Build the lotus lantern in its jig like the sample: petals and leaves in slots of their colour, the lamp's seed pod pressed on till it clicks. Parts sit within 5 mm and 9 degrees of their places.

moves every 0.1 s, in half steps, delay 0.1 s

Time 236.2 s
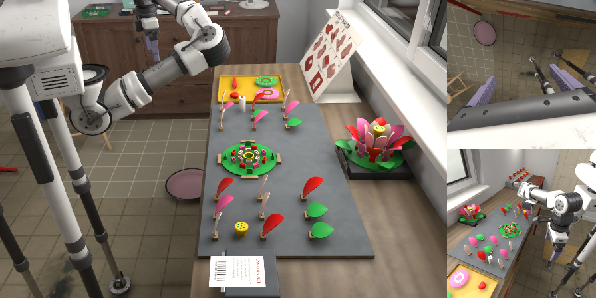C535 R434620560501600501531500405110e486589491

hold
B500502497
B501508490
B502516480
B503524470
B504530461
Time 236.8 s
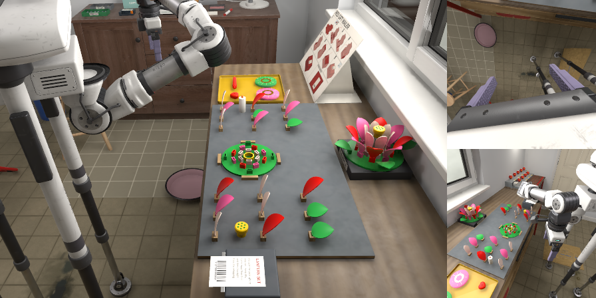C535 R437620561501600501528500404110e486589490

B505535454
B506539449
B506540447
B506540447
B506538450
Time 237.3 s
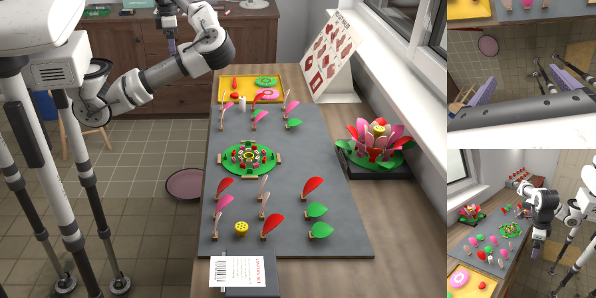C535 R452621563501600500511500401110e489589485

B505535454
B504530461
B503524469
B502516479
B501508489
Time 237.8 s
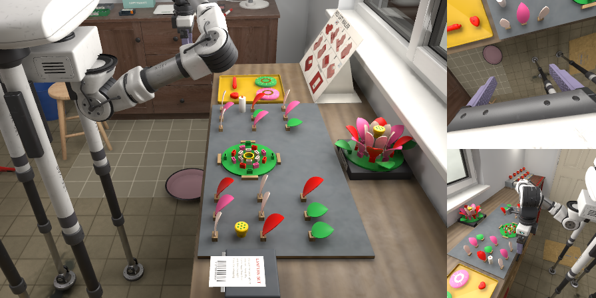C535 R465620563501600500496500400110e490589480

hold
hold
hold
hold
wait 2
R494502503500502502500
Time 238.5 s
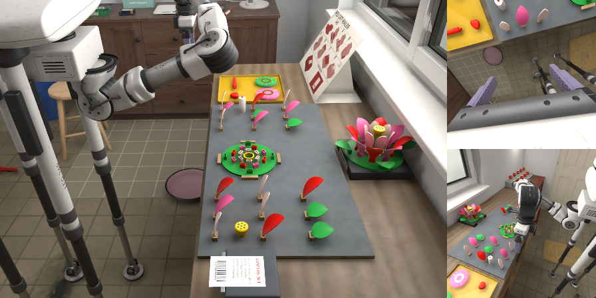C535 R466620562501600500495500400110e490589479

R489504506503502508500
R481508509504504512500e499500496
R475510510504508516500e499498492
R466512513507510519500e499498492
R458512519508512525500e501504494
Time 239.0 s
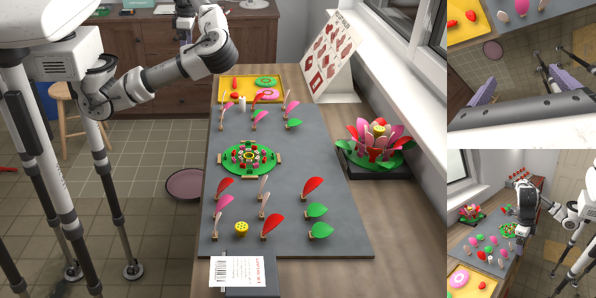C535 R462622564492600503491503400110e490589479

R451510522509516529500e501504494
R445506525507520533500e501506492
R442502527508522539500e500506490
R438498532509526543500e500506488
R437490538509532547500e502506486
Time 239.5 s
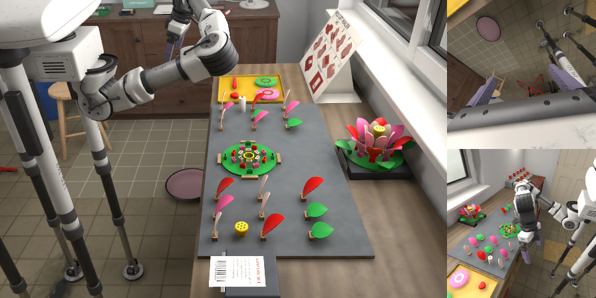C535 R448624570465593514474504404110e490590477

R438480542508536551500e502510488
R443468549507538556500e500506490
R452460554505542558500e500506486
R463450560505546560500e500506486
R476442565504550562500e501510484
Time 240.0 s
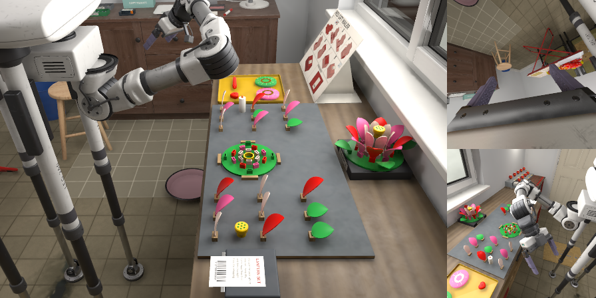C535 R433617582435567536444489418110e490591474

R493434570502554566500e502510486
R513430573501556569500e501510484
R534430574501558569500e500508484
R556434570499562569500e500510484
R575438567497564571500e500508484
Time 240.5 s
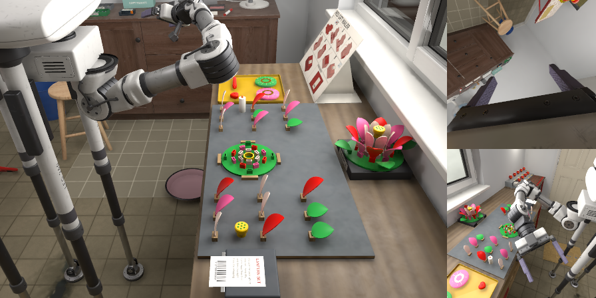C535 R435600601433526570429451451110e490592471

R596450560497564573500e500508486
R615466551495566574500
R631484538493568574500
R643502524492570576500
R651520509491572574500
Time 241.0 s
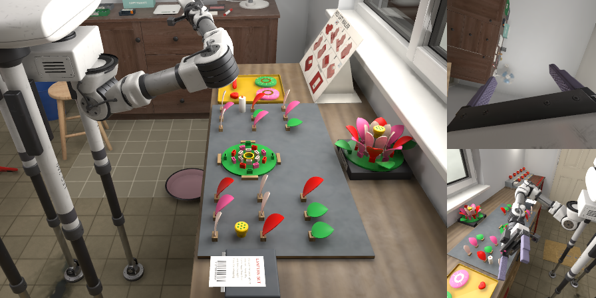C535 R462591614476500597458410490110e490594467

R656536490491572572500
R657548469493574570500
R654556450494576568500e500514488
R647560432494576566500e500512488
R639558416495576561500e500512488
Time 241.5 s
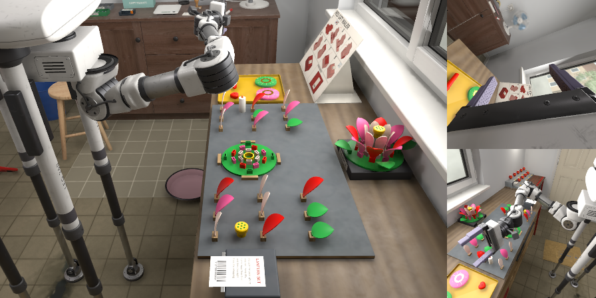C535 R502602607538511592520402503110e490596464

R626554401497578559500e500510490
R612552389499578559500e501512492
R597552382501578561500e501512492
R578554378504578562500
R558562378509580567500
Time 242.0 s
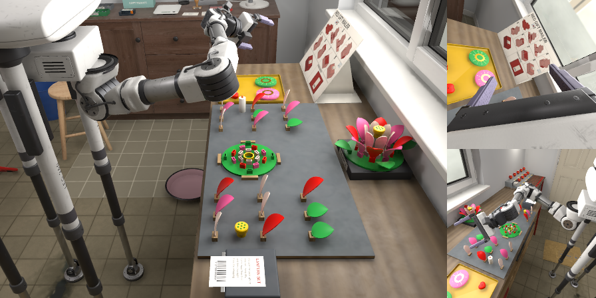C535 R531616581574543552562426474110e490599460

R537566385511582573500
R515570402516582574500e506510511
R497566428515578571500e506506515
R484558450516570564500e510510523
R479550469513562557500e509510521
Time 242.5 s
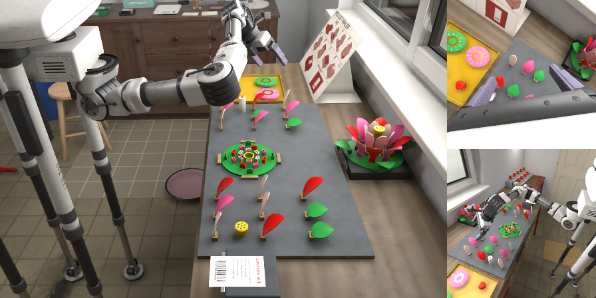C535 R537633556555583511558473423110e491603461

R477542479512558549500e507506521
R476532488509552543500e505504517
R474526492506546538500e504504516
R477520495505540534500e507508517
R480516499504534528500e504504512
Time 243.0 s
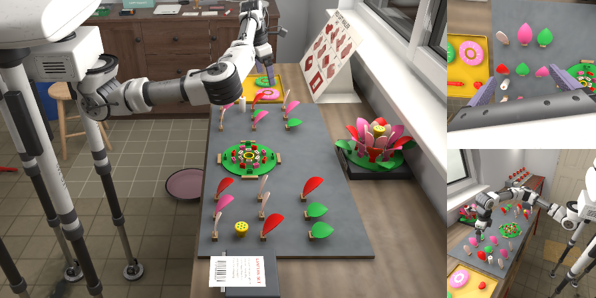C535 R531643552521598501521497402110e493605466

R484512500502530524500
R486508500501524520500
R488506500500518516500
R492504501500514510500
R494502501499508506500
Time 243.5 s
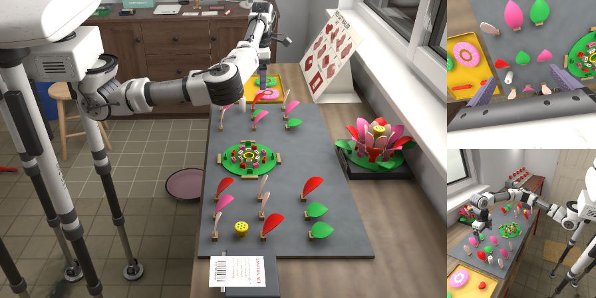C535 R527645551502600500498500400110e494607469

hold
hold
R500508498500500500460e500496498
R497518496498500500460
R497542496498500500460
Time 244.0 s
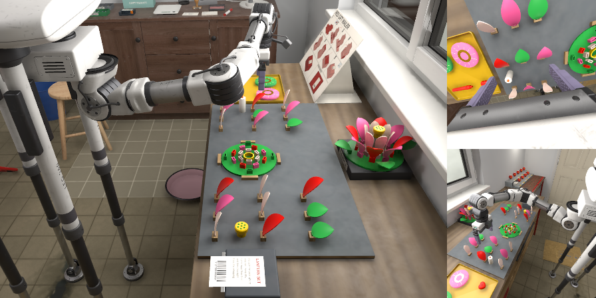C535 R526646551500600500496500400110e494607469

R500564500
R502576500500500500460
R502574500500502500466e503536493
R500556500e501526494
R500536500500500500500e499512494
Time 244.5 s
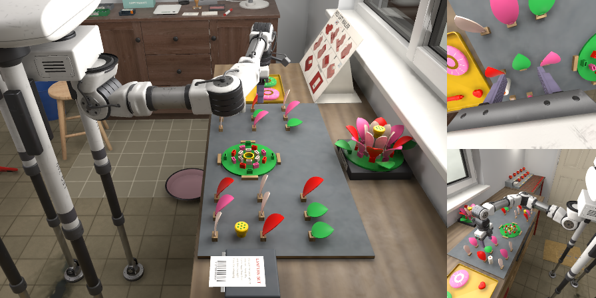C535 R526663551500600499495499400059e495615468

R500518500e500506498
hold
hold
hold
R500506500
R500514500
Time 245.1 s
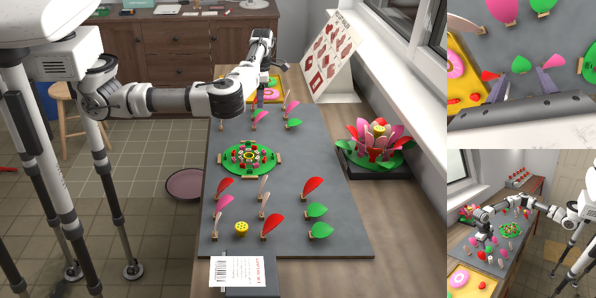C535 R526666551500600499495499400059e495616467

R500528500
R498538502500498498500
R498546502
R500546500
R500534500
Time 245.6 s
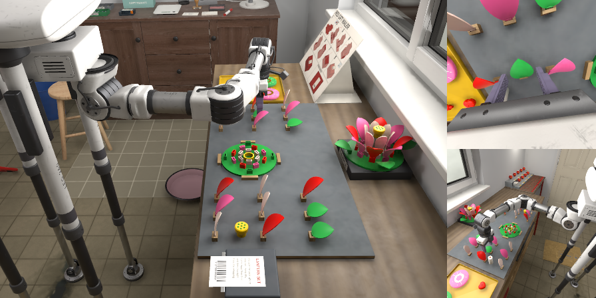C535 R526675551501600499496499400059e495620467

R500522500
hold
hold
hold
R500500500500502500480
hold
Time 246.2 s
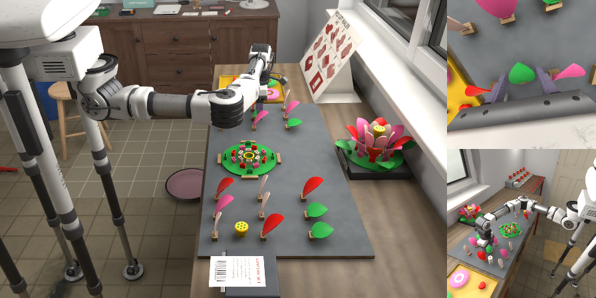C535 R526679551501600499496499400059e495624467

R500500500500500500500
hold
hold
hold
R500498500
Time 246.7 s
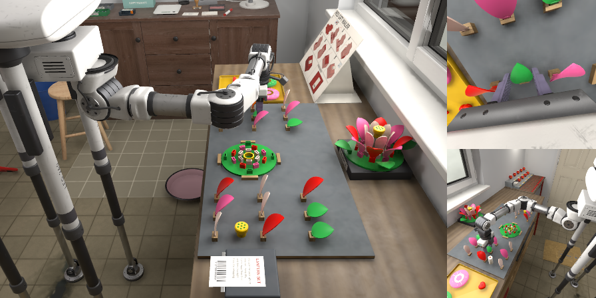C535 R526679551501600499496499400043e495624467

R500490500
R500476500
R500454500e500472502
R500436500e498458500
R498436498500496500500
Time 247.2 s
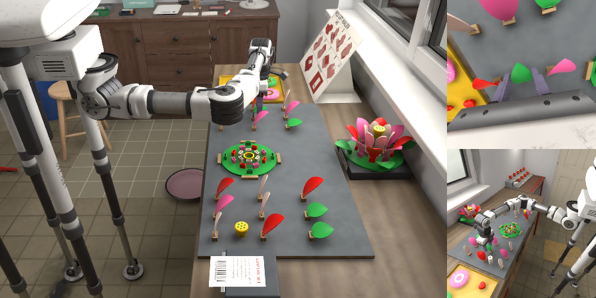C535 R526672551501600499496499400042e495621467

R495450493500490500500
R492468477500472500500
R485486458500450498500
R478498437502424498500e479504430
R474500423502404498500e471506416
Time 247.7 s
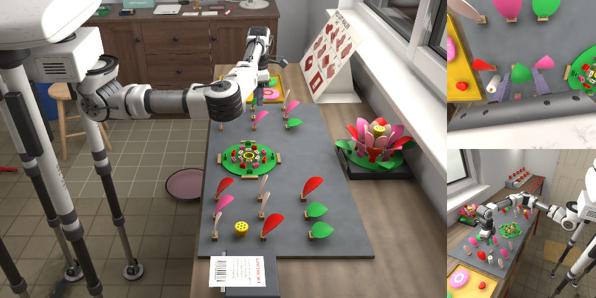C535 R523663545502600499522499402042e493616463

R471500416502394498500e463516409
R468502414504392497500e458522409
R469502416504392497500e454524416
R469500420502398498500e454520426
R476500435502418500500e461514443
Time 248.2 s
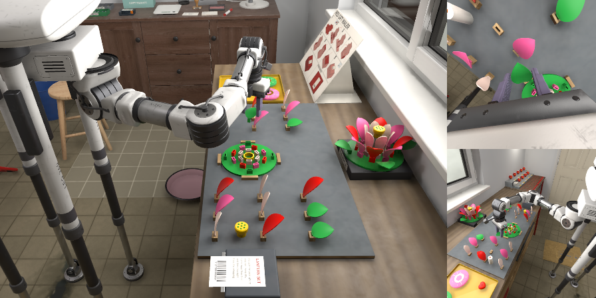C535 R516663524503600504591499459042e484620440

R483502454502442500500
R490512475500466500500
R496524488
R500530498
R500526500500500500500
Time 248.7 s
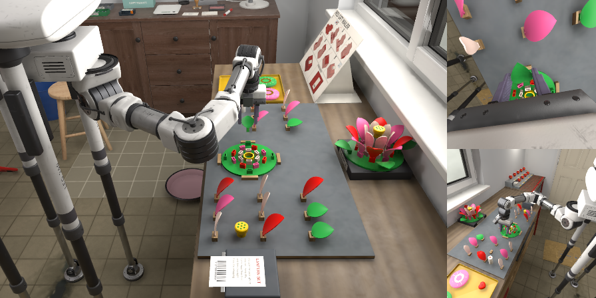C535 R513666515501600505600499495042e477624431

R500516500
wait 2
R500500500
hold
R501506494500500502500
R500512488
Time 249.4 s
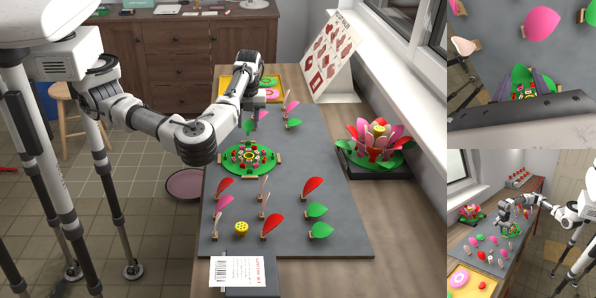C535 R513669515501600505600499495042e477626430

R501514484502500502500
R500514488502500502500
R501512494
R500512498
R500510498
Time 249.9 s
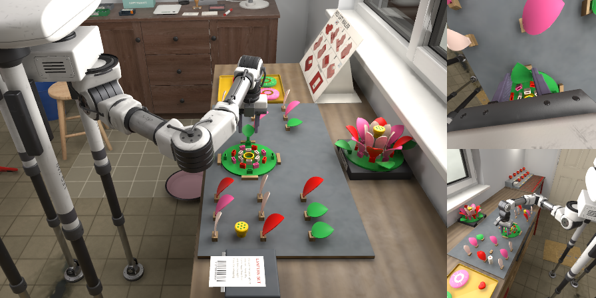C535 R513672513499600506600501495042e475629428

R499512496
R499514496
R500516498
R500512500
R500508500
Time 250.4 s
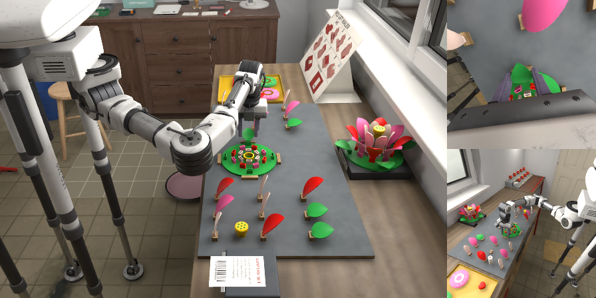C535 R513676512499600506600501495042e474630428

R500504500
hold
hold
R500502500500500500517
hold
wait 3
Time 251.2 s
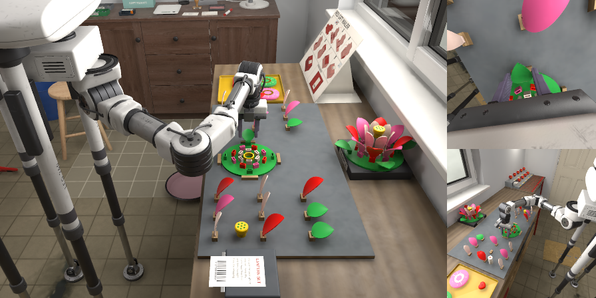C535 R513676512499600506600501495049e474631428

hold
R500492500
R500482500
R505460503500504500500e507472505
R511436506500510500500e512458510
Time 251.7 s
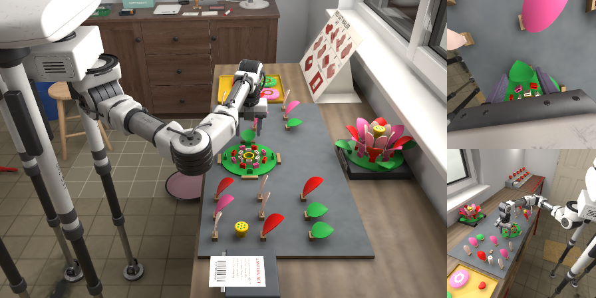C535 R513674512499600507600501495059e474630428

R528426514498528500500e521452521
R550432525498554500500
R575452537496578501500
R592474544496598503500e548460572
R603492551496608503500e550464585
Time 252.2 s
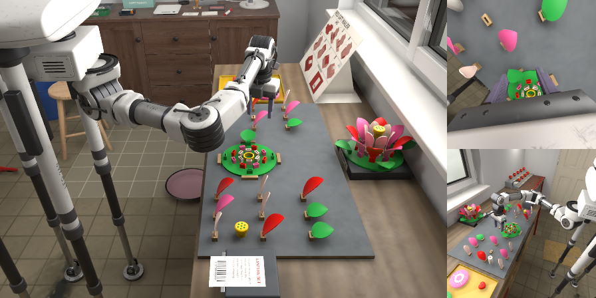C535 R525658518501600504588501453059e481619435

R607500552494612503500
R601502549494608503500
R592502544496600503500
R574510535498580500500
R550526525498554500500e517504554
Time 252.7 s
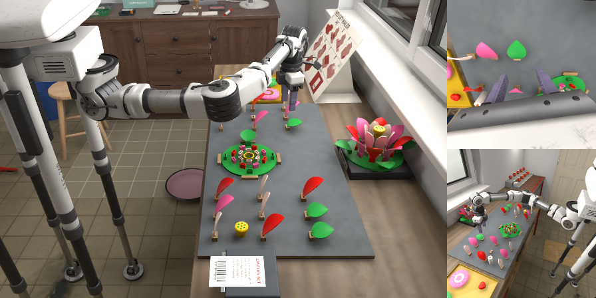C535 R550658530500600499515499401059e492614459

R528538512498530500500e509506529
R513536504e504512510
R502526502
R500512500
hold
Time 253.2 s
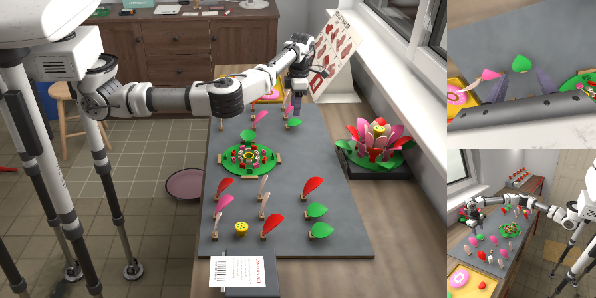C535 R555665533500600498496498400059e495616467

hold
hold
R500506500
R500516500
R500530500
R500542500500502498500
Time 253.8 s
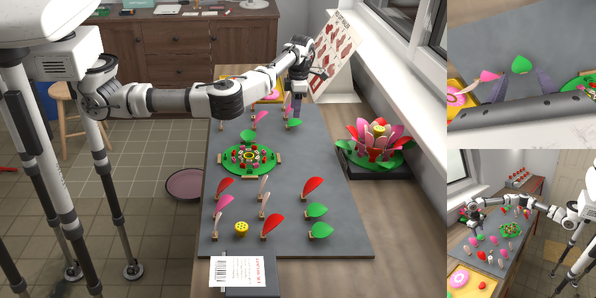C535 R555668533500600498496498400059e495617467

R500548500
R500548500
R500536500
R500522500
R500510500
